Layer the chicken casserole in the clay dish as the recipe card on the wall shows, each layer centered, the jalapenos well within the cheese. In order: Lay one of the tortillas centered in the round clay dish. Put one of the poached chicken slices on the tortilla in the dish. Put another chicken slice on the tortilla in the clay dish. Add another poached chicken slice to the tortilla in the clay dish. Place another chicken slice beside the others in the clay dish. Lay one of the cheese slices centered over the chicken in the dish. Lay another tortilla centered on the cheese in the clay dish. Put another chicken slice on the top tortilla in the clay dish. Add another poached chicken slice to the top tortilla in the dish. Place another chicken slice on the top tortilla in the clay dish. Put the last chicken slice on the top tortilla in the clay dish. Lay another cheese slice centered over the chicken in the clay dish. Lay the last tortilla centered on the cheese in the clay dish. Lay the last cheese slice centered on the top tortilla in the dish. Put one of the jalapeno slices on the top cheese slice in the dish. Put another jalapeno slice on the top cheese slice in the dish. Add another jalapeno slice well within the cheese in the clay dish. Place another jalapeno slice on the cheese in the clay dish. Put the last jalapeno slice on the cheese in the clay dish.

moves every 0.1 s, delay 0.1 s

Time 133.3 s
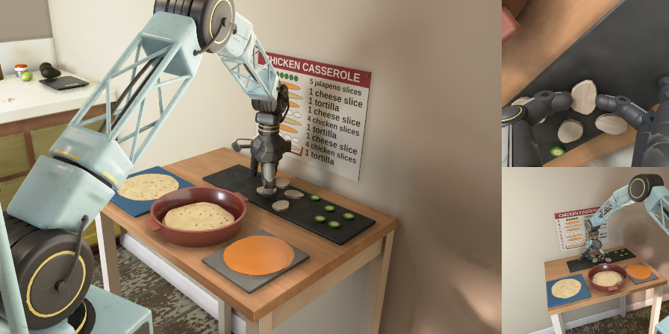C523 R516655564500600499493501600032t500470658i530613666m500525660r470611667e477523474

R499491500i500499501
R498486499
R491479493500502500500
R482474486501504500500i500502498r500501500
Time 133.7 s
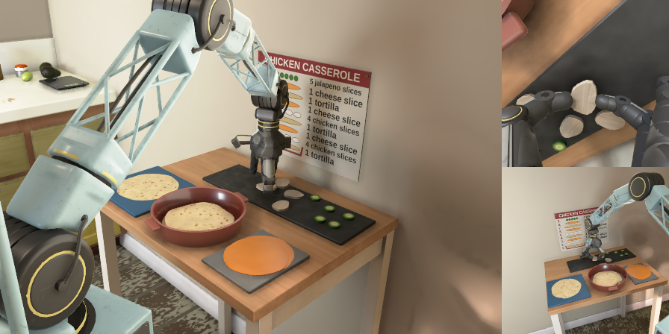C523 R516651564500600499493501600031t500470658i530611668m500525660r470609669e477521473

R471477478502506500500i500503498
R463486472503507500500i500502498
R458493469503508500500r500502498
R457496468503509500500i500501499r500503498
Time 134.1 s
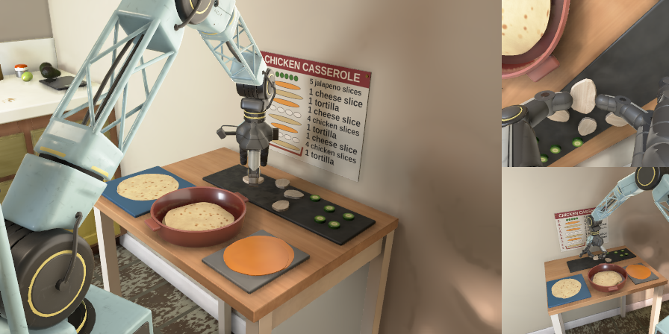C523 R507642557500600501500499600031t500470658i530614666m500525660r470611668e468508464

R458498468503509500500i500498501r500502498
R459499468502509500500i500497502r500499500
R461503470502508500500r500500499
R464508474502507500500r500498501
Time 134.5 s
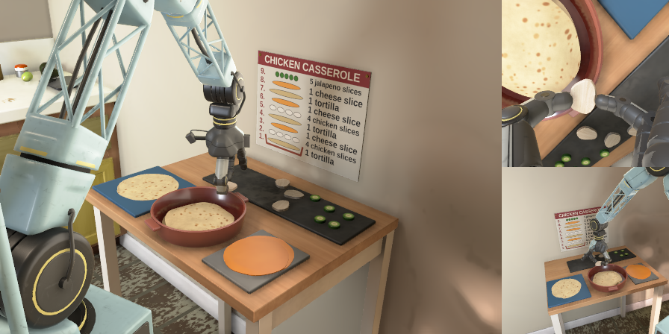C523 R486641541502600507515492599031t500470658i530612667m500525660r470612667e456496453

R474514480501505500500i500499501
R484518488501503500500
R492519494500502501500
R497517497
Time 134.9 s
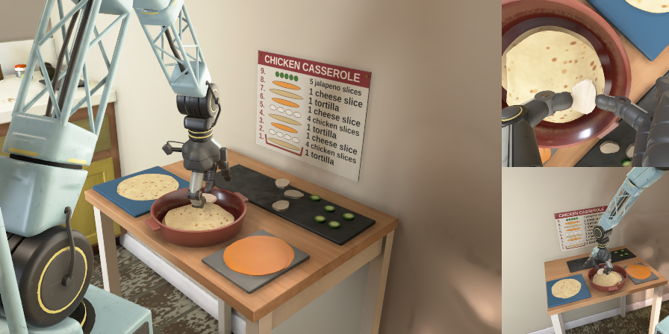C523 R474646533503599510523489597031t500470658i530610668m500525660r470610668e450492450

R499511499t500501499i500502498m500498499r500502499
Rt500498500i500508494m500503500r500508494
Rt500496500i500513490m500507500r500512491
Rt500495500i500512490m500508501r500512491
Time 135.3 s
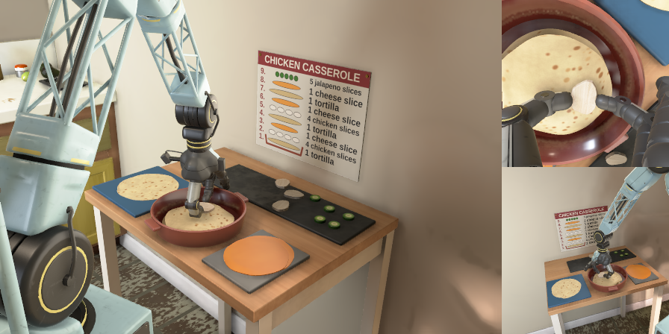C523 R473652532502599510524490597032t500470658i530612667m500525660r470613666e451494452

Rm500506500
hold
hold
hold
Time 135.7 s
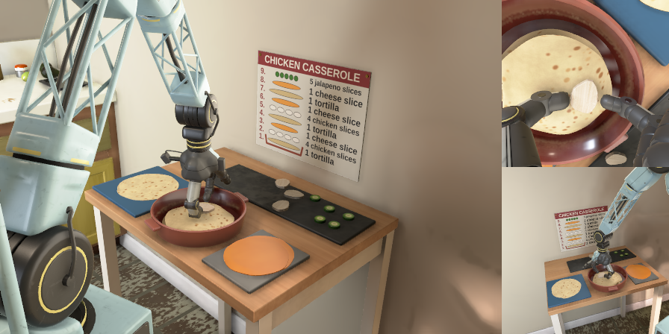C523 R473651532502599510524490597044t500465658i530624657m500533660r470625657e451494452

hold
R501493500t500499500m500501500
R504485501500498500500
R515479503500492500500m500501500
R528478506499486500500t500499500
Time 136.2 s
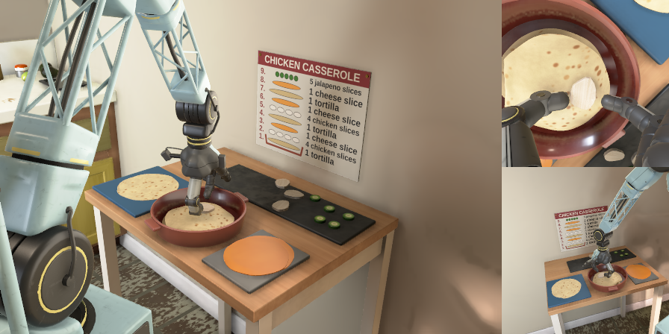C523 R473648532502599510523490597046t500464658i530624657m500533660r470625657e451493451

R540487508497480500500
R548498510496476500500
R551506512497474500500
R552507512497473500500
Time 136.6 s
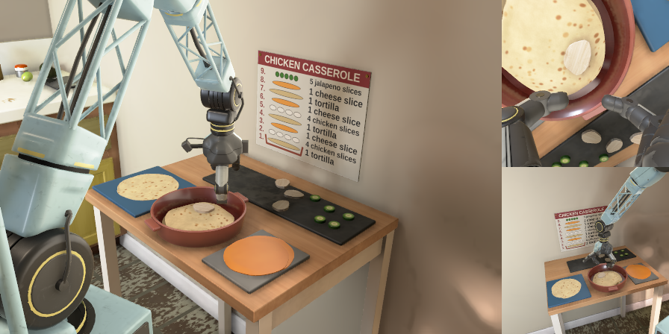C523 R489643535500600506494494600047t500464658i530624657m500534660r470625657e461495450

R551507511497474499500
R550508511498474499500
R547510510498475498500
R543512509498478498500
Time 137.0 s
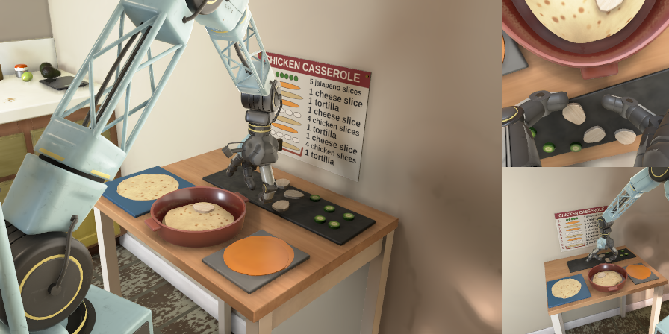C523 R512646540498600501455498589047t500464658i530624657m500534660r470625657e478506454

R529513507499485498500
R516511503500492499500
R505505501
hold
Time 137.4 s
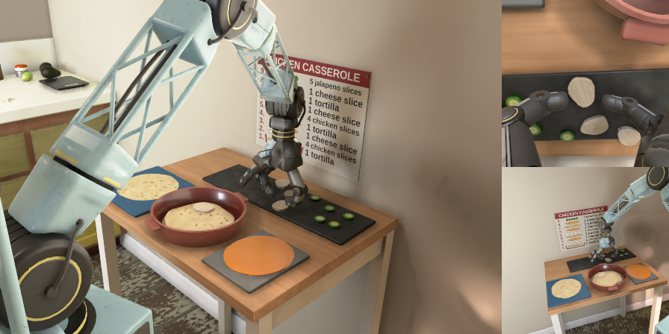C523 R525651543500600499435501576047t500464658i530624657m500534660r470625657e487514457

R499501500500500499500
hold
hold
R500501498500498500500
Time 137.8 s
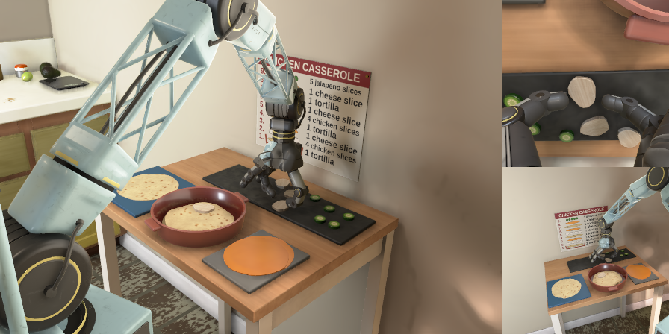C523 R525652543501600499434501575047t500464658i530624657m500534660r470625657e487514458

R499502496500496500500
R499503496500495500500
R499503497500494500500
R499505498500492500500
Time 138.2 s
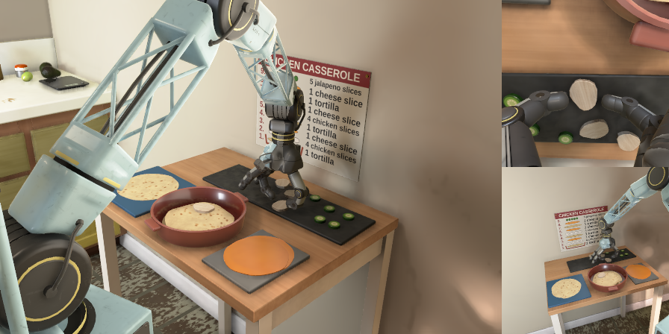C523 R525653542501600499431501572047t500464658i530624657m500534660r470625657e488514457

R500506498500493500500
R500506499
R500504500
R500503500
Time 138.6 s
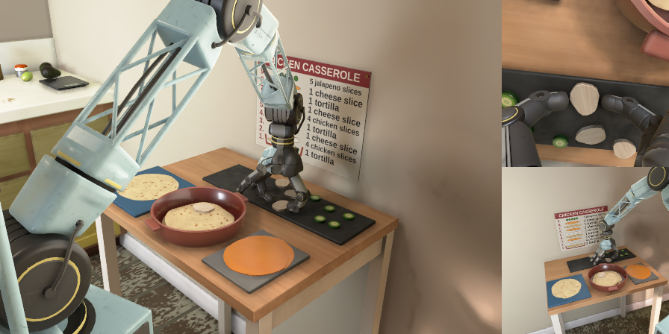C523 R525655541501600499424501565047t500464658i530624657m500534660r470625657e489515457

R500502500
R500502499
R500503499
R500500500m500501501
hold
